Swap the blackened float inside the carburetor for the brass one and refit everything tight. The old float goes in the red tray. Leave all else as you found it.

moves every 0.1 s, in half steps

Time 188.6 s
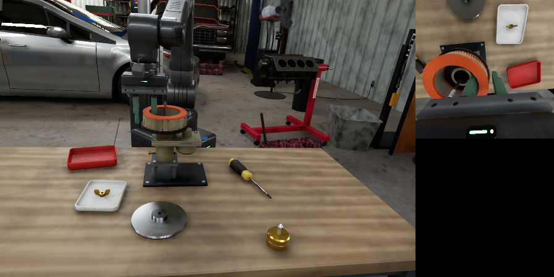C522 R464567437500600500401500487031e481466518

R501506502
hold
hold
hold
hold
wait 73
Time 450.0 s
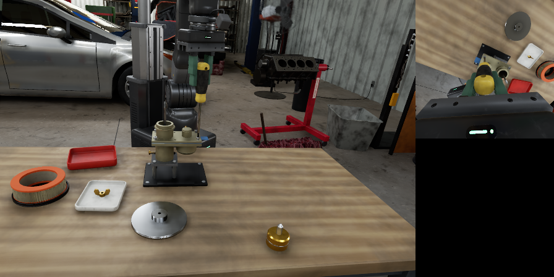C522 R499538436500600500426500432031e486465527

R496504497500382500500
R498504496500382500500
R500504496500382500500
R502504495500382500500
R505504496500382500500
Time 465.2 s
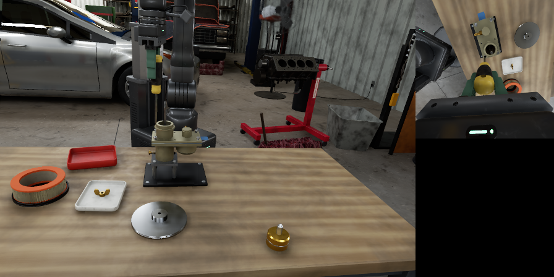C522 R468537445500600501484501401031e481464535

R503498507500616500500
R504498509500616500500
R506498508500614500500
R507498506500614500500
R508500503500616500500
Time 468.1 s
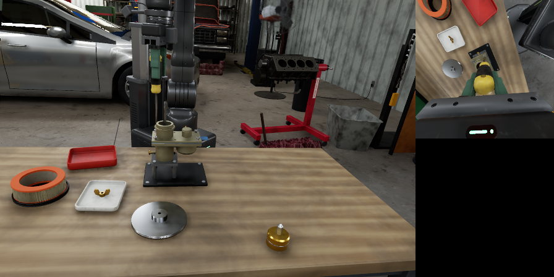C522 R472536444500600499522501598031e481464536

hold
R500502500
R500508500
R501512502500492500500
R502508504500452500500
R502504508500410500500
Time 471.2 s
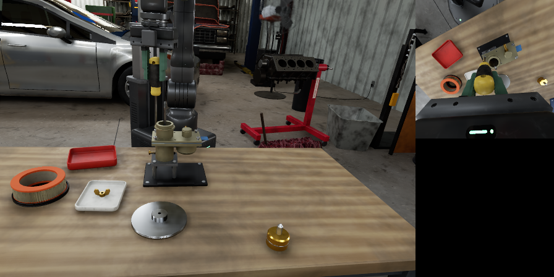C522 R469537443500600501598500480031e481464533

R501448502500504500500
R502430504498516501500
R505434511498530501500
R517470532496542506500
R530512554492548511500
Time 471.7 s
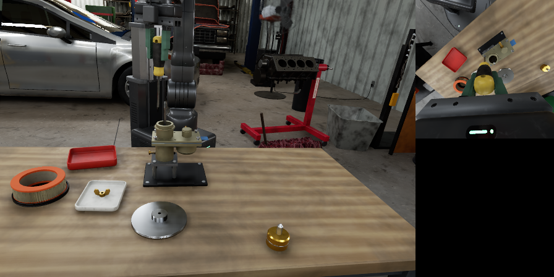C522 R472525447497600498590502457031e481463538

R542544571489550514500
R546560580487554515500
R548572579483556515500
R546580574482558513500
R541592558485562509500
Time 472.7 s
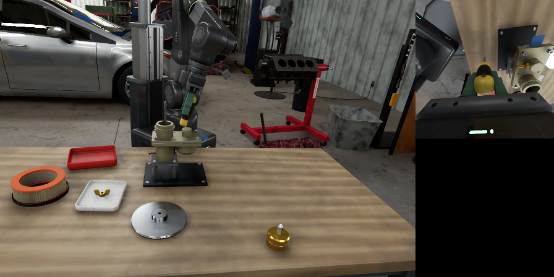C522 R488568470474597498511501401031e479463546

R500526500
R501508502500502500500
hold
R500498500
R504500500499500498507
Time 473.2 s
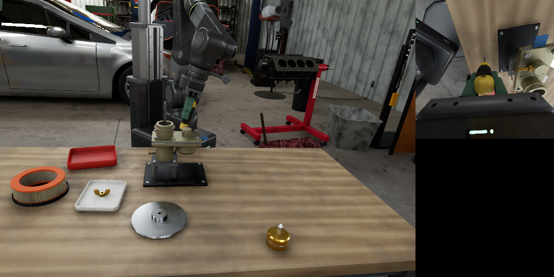C522 R488571470475597498507500400031e481463544

R528510502501500493500
R554524506501500488500
R576540506502500481500
R588554507502500477500
R585566506501500475500
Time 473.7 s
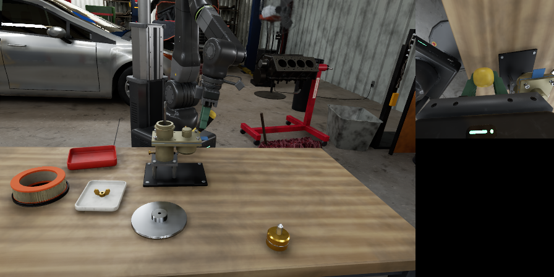C522 R505580471487599499507500400031e484463538

R577574508501500475500
R565580507501500479500
R554584506502500486500
R537576504
R523564502
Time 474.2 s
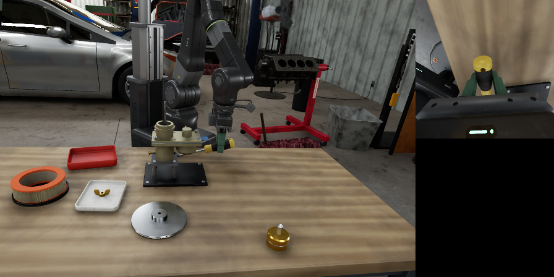C522 R520601472499600501507501400031e498467523

R514548502
R510534502
R505518502
hold
hold
hold
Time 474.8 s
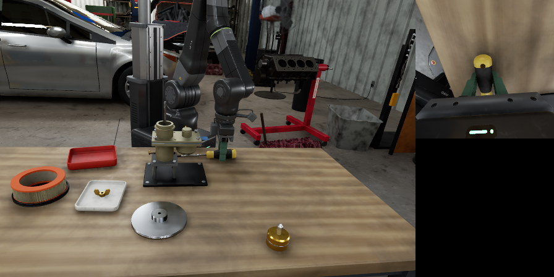C522 R521607472500600500507500400032e504469517

hold
hold
R497498504
hold
R498500501
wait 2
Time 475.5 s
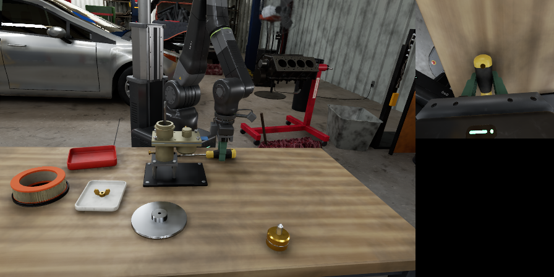C522 R521607473500600501507501400031e504469517

R500498500500498500510
R500498500500498500504
hold
hold
hold
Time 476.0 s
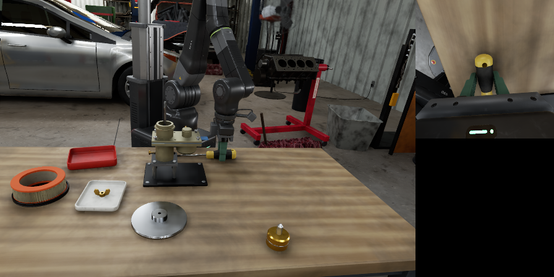C522 R521607472500600501508501400035e504469517

hold
R499500503500500500516
hold
hold
hold
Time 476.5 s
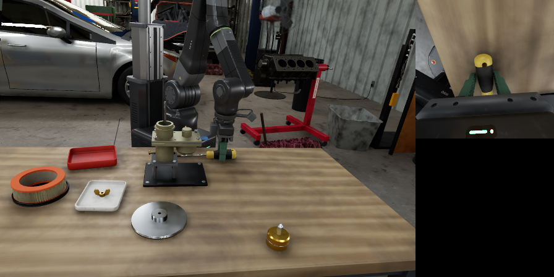C522 R521607473500600501508501400049e504469517

hold
hold
R500484500
R500458500
R497426499
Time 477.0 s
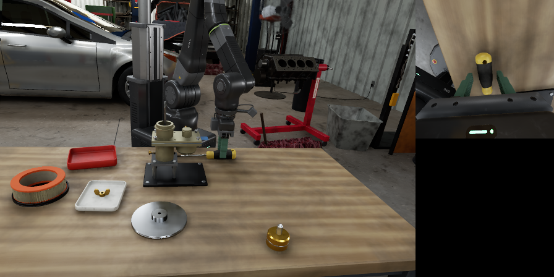C522 R521601472500600501508501400051e501468520

R496398500
R490382494
R480378485
R466386474500514500500
R455400466500538500500
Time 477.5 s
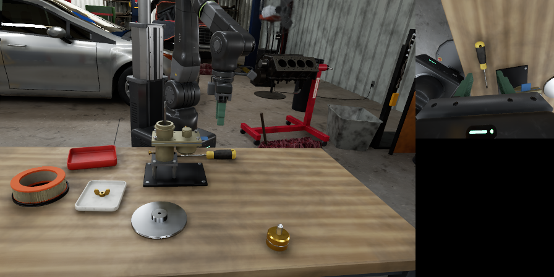C522 R516571468501600500500500400051e484463539

R447414459501562502518
R438426452501580502500
R427436444501588502500
R419444436500590500500
R413450433500590500500
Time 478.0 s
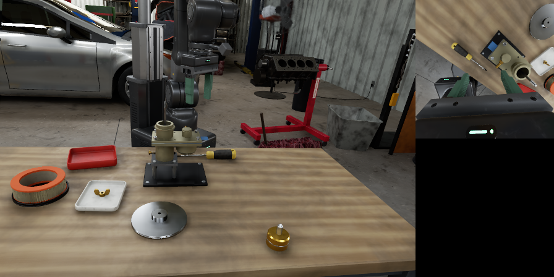C522 R497553454501600500432501427069e482463541

R410454432501588502500
R417462437501584502500
R431478447499578503500
R448508460499560503500
R466542474499530503500
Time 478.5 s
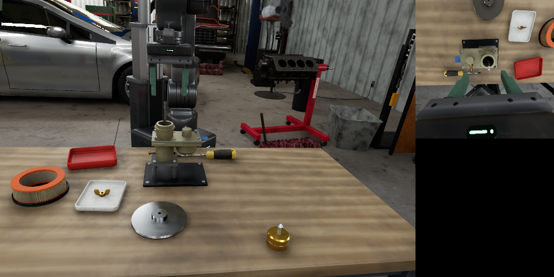C522 R479548440501600500401501484069e483464530

R482574486501510502500
R493596494
R500594500
R501572502
R502542504497500499460
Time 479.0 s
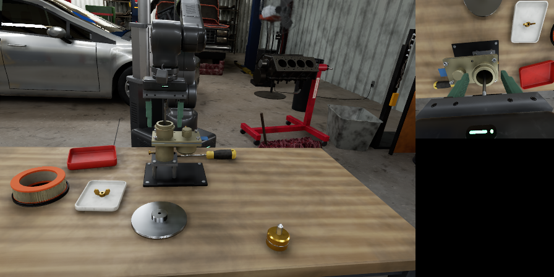C522 R477570439500600501401500486069e484466519

R502516504497500499460
R499500503500500500460
R501498502500500500460
R500498500500500500490
R501498502500500500490
R501498502500500500490
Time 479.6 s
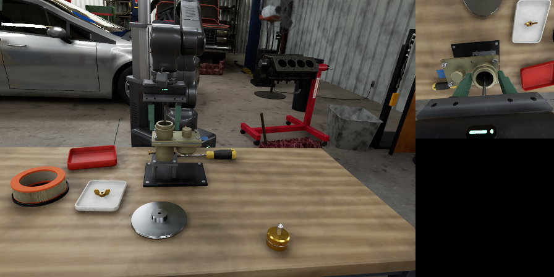C522 R477571439501600500401501486056e484466519

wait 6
R501496502
hold
hold
hold
R501496502
R501492502
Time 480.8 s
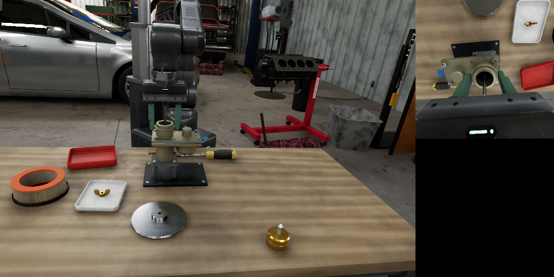C522 R477571439500600500401500486056e484466519

R502488504
R502488504
R501488502
R501500502
hold
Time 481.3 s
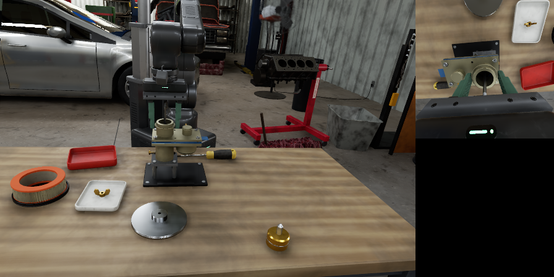C522 R477570439501600500401501486056e484466519

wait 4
R501496502
hold
R501496502
hold
hold
hold
R501500502
R501504502
R501506502
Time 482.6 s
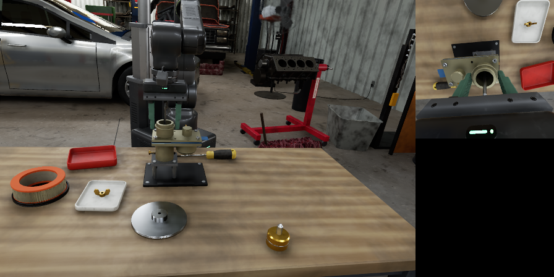C522 R477570439500600500401500486056e484466519

hold
hold
hold
R501498502500500500513
hold
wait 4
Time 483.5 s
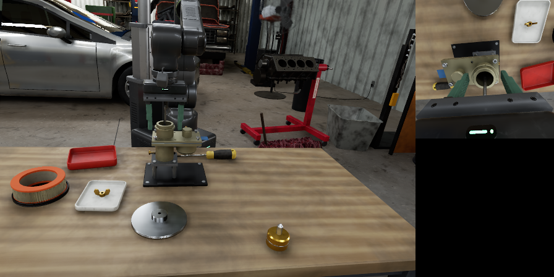C522 R477571439500600500401500486069e484466519

R501492497
R500480487
R498478468
R497488446498500501500
R493498448498510501500
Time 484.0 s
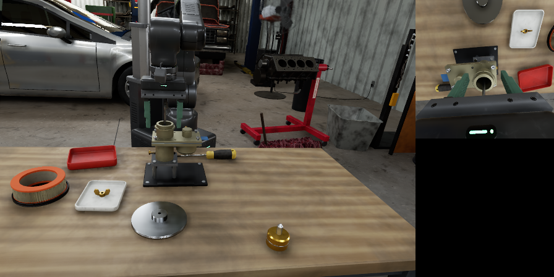C522 R477567432500600500401500486069e484467514

R487500468498532501500
R480502490500554500460
R472504502500568500460
R469506506500570500460
R473506508498568501460
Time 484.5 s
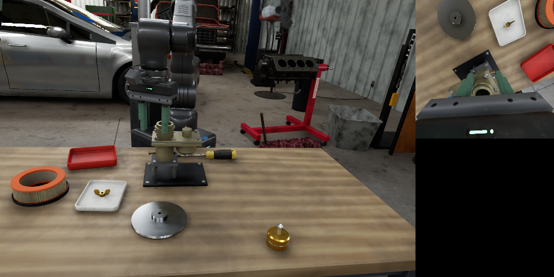C522 R471569428500600500406500534037e482469510

R481512507498554501462
R486518504500530500500
R493522503500512500500
R499524503
R502520504
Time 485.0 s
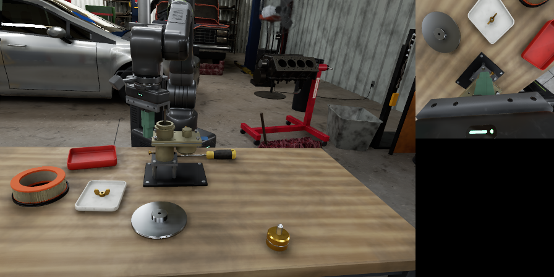C522 R467574429500600500419500558000e482469508

R501510502
hold
hold
hold
R504500505
R505500506
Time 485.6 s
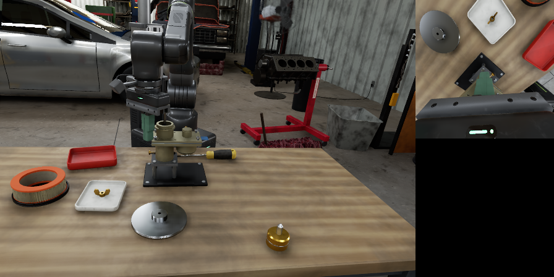C522 R467575428500600500418500558000e482469507

R505500506
hold
R504498500
R509498496
R511498495
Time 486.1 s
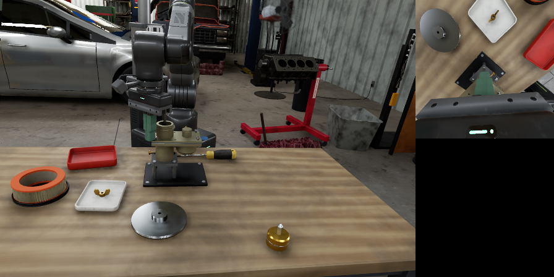C522 R469575429500600500418500558000e482469508

R513498494
R511498495
R511500495
R508500498
hold
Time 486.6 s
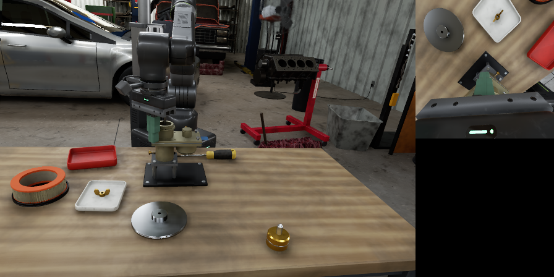C522 R471575427500600500418500558000e483470506

hold
hold
R496484495
R493470490500498500540
R499466494500486500540
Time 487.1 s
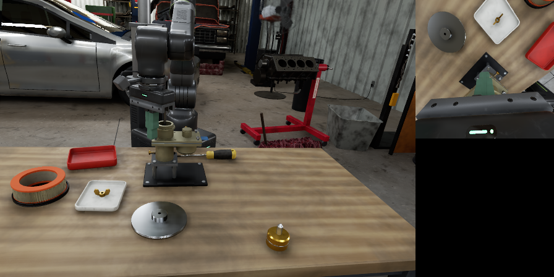C522 R470572425500600500417500556000e483470507

R509472500500470500540
R517480503500452500540
R521488503500438500540
R522494505500430500526
R520496510500432500500
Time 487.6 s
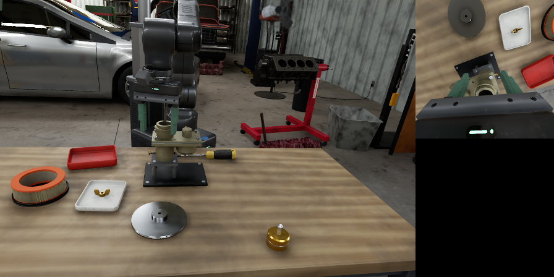C522 R475568426500600500400500508069e484469509

R517496523500448500500
R513496536500468500500
R506498550500486500500
R500502557500496500500
R499512545
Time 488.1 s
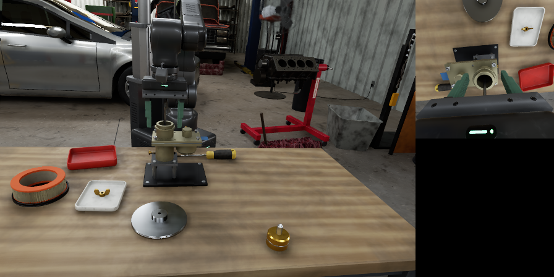C522 R477568437500600500401500487069e484466518

R499520525500500500460
R500516509500500500460
R502506504500500500460
R501500502500500500460
R501498502500500500490
R501498502500500500490
R501498502500500500490
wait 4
R501496502
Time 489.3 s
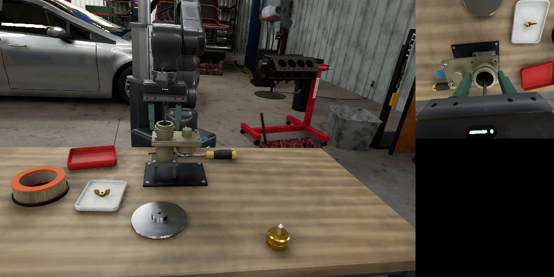C522 R477571439500600500401500487056e484466519

R501492502
R501488502
R501486502
R501486502
R499484503
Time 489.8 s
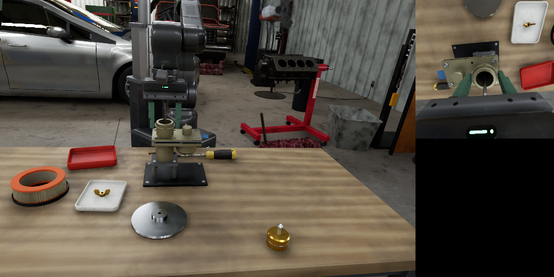C522 R477569438500600500401500487056e484466520

R502498504
hold
R502500504
hold
hold
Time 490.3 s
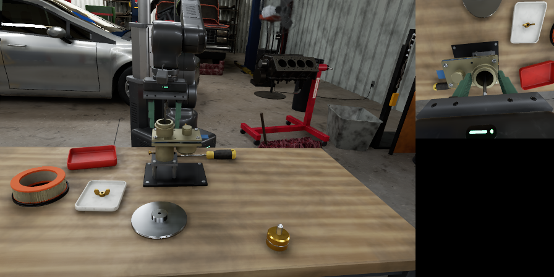C522 R477569438500600500401500487056e484466520

hold
hold
R502502504
R502506504
R502508504
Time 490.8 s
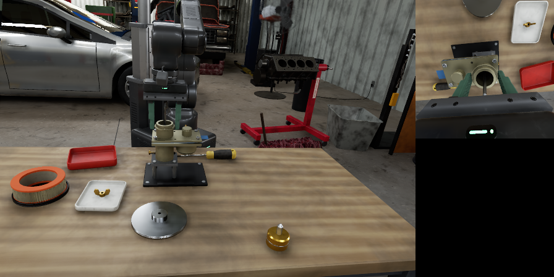C522 R477570439500600500401500487056e484466519

R502506504
R501504502
hold
hold
R501500502500500500500
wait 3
R501500502500500500513
hold
hold
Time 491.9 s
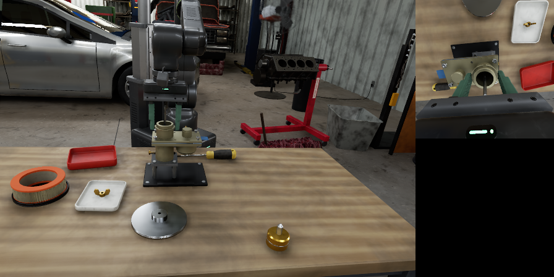C522 R477571439499600499401499487056e484466519

hold
hold
hold
R501492502
R501472502
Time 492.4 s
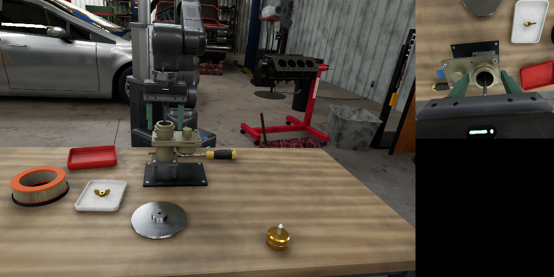C522 R477571439499600500401499487069e484466519

R501446502502500499500
R499416503
R502402504
R511412510500496500500
R526440518500486500482
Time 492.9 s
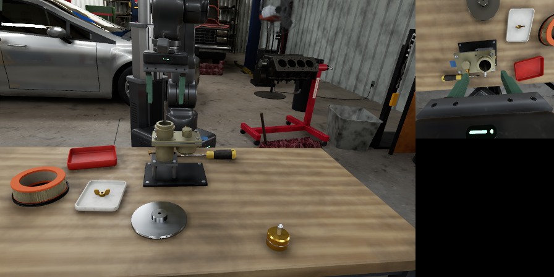C522 R478550439500600500401500486069e483464528

R543474531500464500500
R560504543500440500500
R578530554502426499500
R588542560502420499500
R592548563500420500500
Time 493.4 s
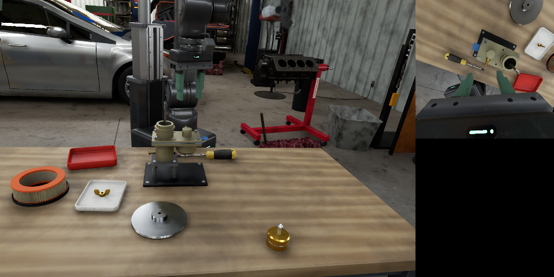C522 R493551449500600501418500443051e483463537

R592548565499418498500
R592548565501418497500
R589552562502418499500
R581560555500418500500
R569572547501424497500
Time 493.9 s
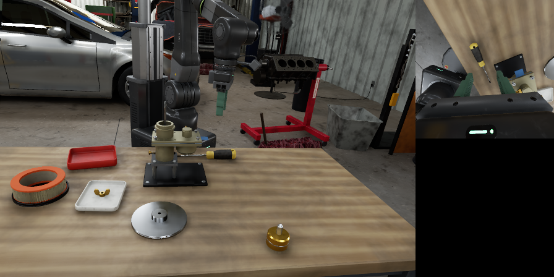C522 R517565466499600500481500402051e484463540

R550584536501452497500
R533590524
R519574511
R506550504
R500524500
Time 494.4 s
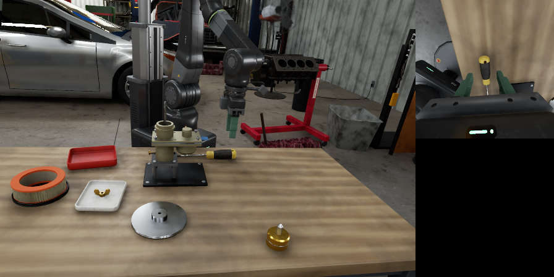C522 R527585473499600500510500400051e493465531

R498508501
hold
hold
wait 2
R500500500
R499500498
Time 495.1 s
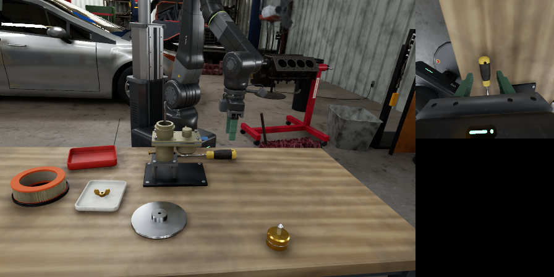C522 R527587473500600500509500400051e493465531

hold
hold
R499504503
R499524503
R498550501
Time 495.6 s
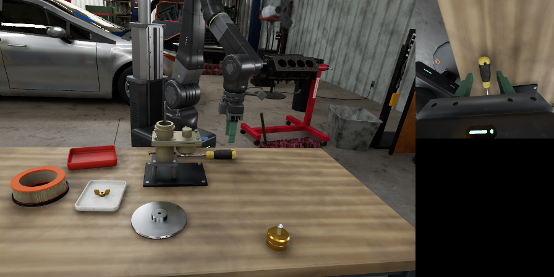C522 R527589473500600500509500400051e495465529

R498570501
R498576501
R498564501
R498546501
R499524503
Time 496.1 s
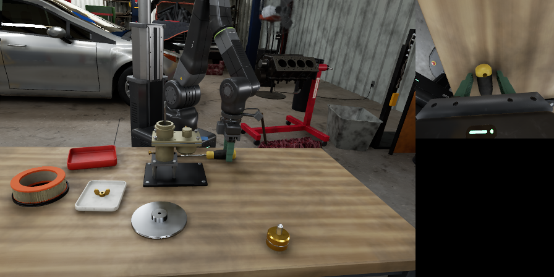C522 R526607473500600501509501400051e506470517

hold
hold
R498498501500498500495
hold
R500500500
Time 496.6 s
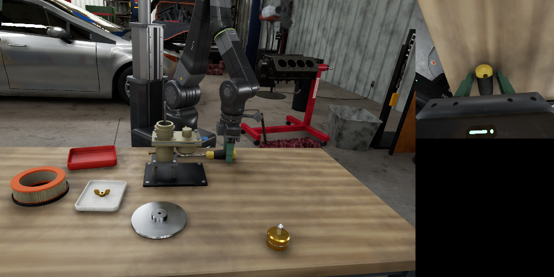C522 R526607473500600501510501401047e507470517

hold
R500500500500500500495
hold
R498498501500500500495
hold
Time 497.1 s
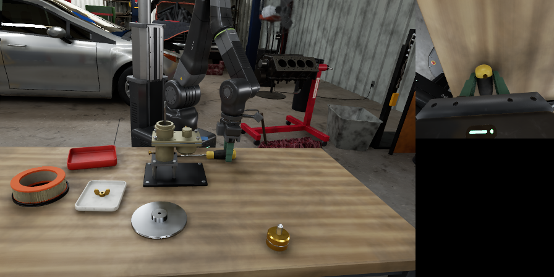C522 R526607473500600501510501401036e507470517

R501500502500500500495
R501500502
R500500500500500500495
hold
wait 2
R498474501499500489490
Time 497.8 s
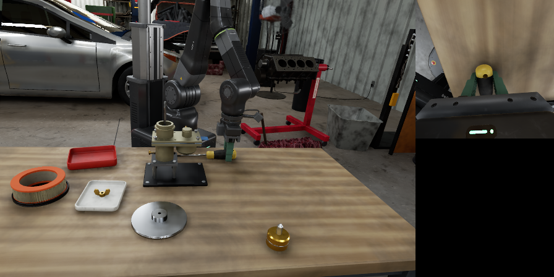C522 R526607473500600501510501401032e507470516

R496444502501500478500
R489416501504502463500
R482400500507500448500
R472398498507500439500
R463402497507500435500
